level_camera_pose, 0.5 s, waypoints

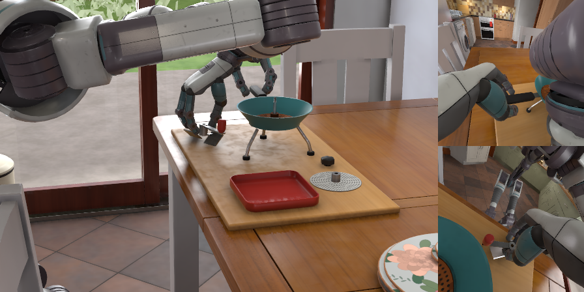R -36 568 1738, 0 100 1, -96 0 -29, 23, tips 21 37 152, 34 81 155, 9 80 154. L 97 504 1847, 14 79 -60, -97 0 -24, 30, tips 21 -33 153, 30 -83 155, 6 -83 154. Camera 1406, 0 34 94, 100 -1 0
R491642684500600501404500471023t500500500i500500500m500500500 L524626712514579440403500476030t500500500i500500500m500500500

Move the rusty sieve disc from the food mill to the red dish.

R491620684500600500404500471034t501493501i499505500m500505500 Lt500499500
